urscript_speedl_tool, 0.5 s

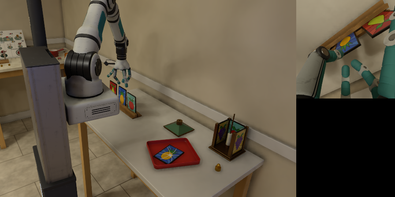R -148 551 1449, 0 100 -1, 80 0 60, 24, tips 0 -20 147, 112 -36 130, 12 16 147, -12 16 146, -113 -37 129. Base. Camera 1591, 2 42 91, 100 -4 0

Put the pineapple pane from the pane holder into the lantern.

speedl(in_tool([-0.002, 0.003, 0.018, 0.01, 0.01, 0.00]), a=5)
rq_move(216)
set_thumb([0.000, 0.000, 0.000])
set_index([0.000, 0.000, 0.000])
set_middle([0.000, 0.000, 0.000])
set_ring([0.000, 0.000, 0.000])
set_little([0.000, 0.000, 0.000])
set_base([0.000, 0.000, 0.000])
